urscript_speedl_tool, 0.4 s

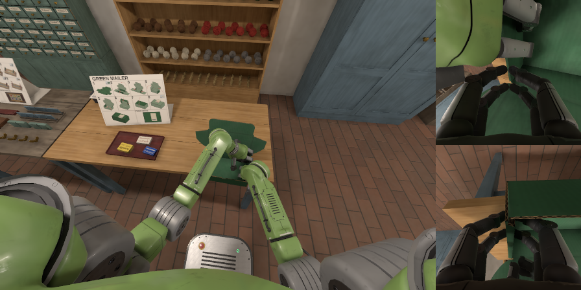R 156 760 346, 7 91 42, -98 0 18, 3, tips 19 -7 144, 18 12 143, -18 12 143, -18 -7 144. L 146 696 399, 55 82 16, -82 48 32, 1, tips 18 7 146, 18 -10 147, -18 -6 147, -18 10 147. Base. Camera 804, 0 82 57, 100 0 0

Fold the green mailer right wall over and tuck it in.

speedl(in_tool([0.000, -0.001, 0.000, 0.00, 0.00, 0.00]), a=5) # right
rq_move(255) # right
set_thumb([0.000, 0.000, 0.000]) # right
set_index([0.000, 0.000, 0.000]) # right
set_middle([0.000, 0.000, 0.000]) # right
set_ring([0.000, 0.000, 0.000]) # right
speedl(in_tool([0.001, -0.004, 0.008, 0.01, 0.00, 0.00]), a=5) # left
rq_move(255) # left
set_thumb([0.000, -0.014, -0.005]) # left
set_index([0.000, 0.021, -0.008]) # left
set_middle([0.000, 0.021, -0.009]) # left
set_ring([0.000, -0.021, -0.009]) # left
set_base([0.000, 0.000, 0.000])
